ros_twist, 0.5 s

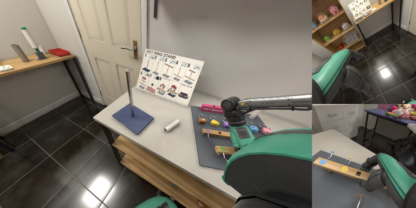R 138 -500 858, -30 -39 -87, -85 53 5, 20, tips 14 29 124, 23 64 125, 6 65 125, -10 43 56, -22 42 51. L 253 462 1177, 11 -17 -98, -82 -57 1, 96, tips 15 12 123, 21 -106 124, 4 -106 125, -13 -107 122, -28 -104 102. Base. Head -26 34. Camera 146 -39 1278, 65 -36 -67, -43 -90 7

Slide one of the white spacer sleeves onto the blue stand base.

right_twist: {linear: {x: 0.002, y: 0.008, z: -0.047}, angular: {x: -0.02, y: -0.08, z: -0.13}}
right_gripper: {position: 0.005}
right_thumb: {thumb_x: 0.000, thumb_y: 0.000, thumb_z: 0.000}
right_index: {index_x: 0.000, index_y: 0.000, index_z: 0.000}
right_middle: {middle_x: 0.000, middle_y: 0.000, middle_z: 0.000}
right_ring: {ring_x: 0.000, ring_y: 0.000, ring_z: 0.000}
right_little: {little_x: 0.000, little_y: 0.000, little_z: 0.000}
left_twist: {linear: {x: 0.000, y: 0.000, z: 0.000}, angular: {x: 0.00, y: 0.00, z: 0.00}}
left_gripper: {position: 0.096}
left_thumb: {thumb_x: 0.000, thumb_y: 0.000, thumb_z: 0.000}
left_index: {index_x: 0.000, index_y: 0.000, index_z: 0.000}
left_middle: {middle_x: 0.000, middle_y: 0.000, middle_z: 0.000}
left_ring: {ring_x: 0.000, ring_y: 0.000, ring_z: 0.000}
left_little: {little_x: 0.000, little_y: 0.000, little_z: 0.000}
cmd_vel: {linear: {x: 0.000, y: 0.000}, angular: {z: 0.000}}
head: {pan: 0.00, tilt: 0.00}
